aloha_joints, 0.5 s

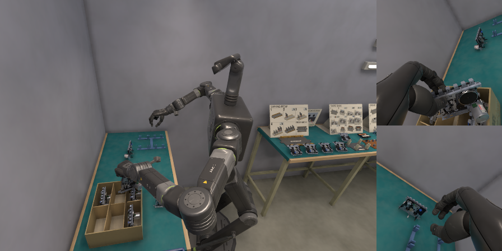R joints 60 81 -78 133 23 -44 67, 424 -267 1018, 33 7 -94, 92 20 34, 15, tips 15 32 124, 24 62 126, 7 62 125, -10 40 66, -22 40 59. L joints 77 71 -94 116 67 -24 18, 457 209 996, 19 -21 -96, -75 59 -28, 10, tips 14 -35 124, 23 -58 125, 5 -62 126, -10 -43 56, -22 -42 51. Torso joints 373. Base. Camera 179 865 1686, 1 -87 -50, -100 -5 8
[1.340, 1.235, -1.640, 2.027, 1.166, -0.421, 0.308, 0.10, 0.014, -0.035, 0.124, 0.023, -0.058, 0.125, 0.005, -0.062, 0.126, -0.010, -0.043, 0.056, -0.022, -0.042, 0.051, 1.045, 1.413, -1.357, 2.330, 0.401, -0.774, 1.173, 0.16, 0.015, 0.032, 0.124, 0.024, 0.062, 0.126, 0.007, 0.062, 0.125, -0.010, 0.040, 0.066, -0.022, 0.040, 0.059, 0.373, 0.000, 0.000, 0.000]

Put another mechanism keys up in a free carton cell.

[1.214, 1.274, -1.486, 2.018, 0.723, -0.603, 0.890, 0.00, 0.017, -0.058, 0.115, 0.022, -0.048, 0.122, 0.005, -0.047, 0.118, -0.010, -0.043, 0.055, -0.021, -0.041, 0.052, 1.045, 1.413, -1.357, 2.330, 0.401, -0.775, 1.173, 0.16, 0.015, 0.032, 0.124, 0.024, 0.063, 0.126, 0.007, 0.062, 0.125, -0.010, 0.041, 0.066, -0.021, 0.040, 0.059, 0.373, 0.000, 0.000, 0.000]
